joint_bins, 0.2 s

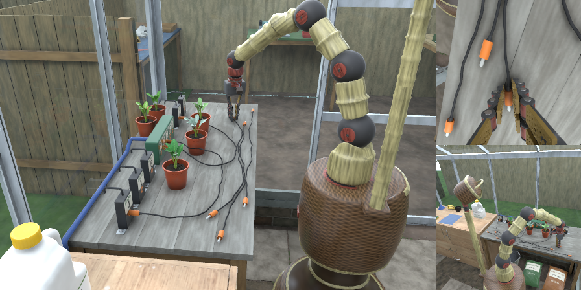R joints 37 18 19 90 -3 49 31, 511 -379 21, 2 -6 -100, 92 39 0, 13. Torso joints 60. Base. Camera 343 1242 691, 13 -88 -45, -99 -15 0

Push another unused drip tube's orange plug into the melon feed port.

127 126 124 125 128 135 117 0 128 128 128 128
